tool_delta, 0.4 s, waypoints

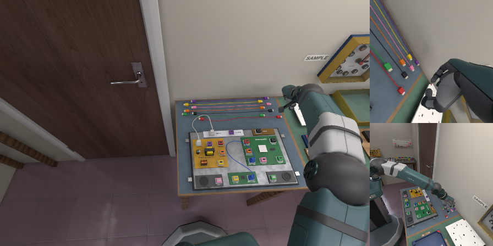R 479 649 509, 40 92 3, -7 0 100, 11, tips 17 29 106, 17 65 108, 7 43 74. Base. Head 77 58. Camera 742, 0 85 52, 100 0 0

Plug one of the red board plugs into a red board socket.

R543490604501503503501t499500500i500500500m500500500 E499500
